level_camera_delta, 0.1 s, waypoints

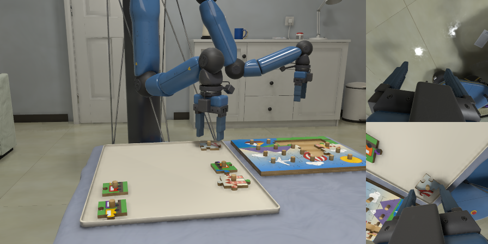R 83 274 967, 0 100 0, -81 0 59, 62. L 550 249 1519, 0 100 0, -53 0 -85, 94. Base. Camera 322, 0 24 97, 100 0 0

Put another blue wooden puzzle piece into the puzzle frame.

R498500500500503501500 L500499499 B501500500
